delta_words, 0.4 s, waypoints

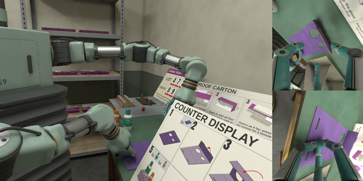R -15 397 614, 40 80 44, 87 -48 10, 0, tips 0 -2 144, 8 6 146, -5 8 145. L 178 286 686, -29 95 -10, 90 31 29, 82, tips 0 49 146, 43 -25 147, -42 -25 146. Base. Camera 413, 1 22 98, 100 -3 0

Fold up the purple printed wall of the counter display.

R down 4 near 1 tipaway 0t500505497i493495495m505493497 L right 1 down 13 away 1 tipaway 4 ccw 16 tipright 2 open 1t500500500i500499500m500500500 B500500500
